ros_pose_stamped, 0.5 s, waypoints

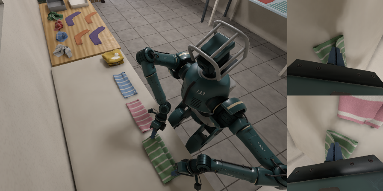R 394 61 918, 45 24 -86, -76 -40 -51, 2. L 393 300 916, 45 -24 -86, 77 -39 51, 2. Base. Camera 663 458 1879, -29 -57 -77, -90 44 1
right_pose: {position: {x: 0.3942, y: 0.0608, z: 0.9179}, orientation: {x: -0.825, y: 0.498, z: -0.136, w: 0.229}}
right_gripper: {position: 0.0023}
left_pose: {position: {x: 0.3927, y: 0.3001, z: 0.9159}, orientation: {x: 0.824, y: 0.502, z: 0.135, w: 0.226}}
left_gripper: {position: 0.0019}
base: {forward: 0.0000, left: 0.0000, turn_left: 0.000}

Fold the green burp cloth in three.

right_pose: {position: {x: 0.3740, y: 0.0587, z: 0.9043}, orientation: {x: -0.842, y: 0.419, z: -0.145, w: 0.307}}
right_gripper: {position: 0.0008}
left_pose: {position: {x: 0.3729, y: 0.3030, z: 0.9013}, orientation: {x: 0.843, y: 0.422, z: 0.144, w: 0.301}}
left_gripper: {position: 0.0005}
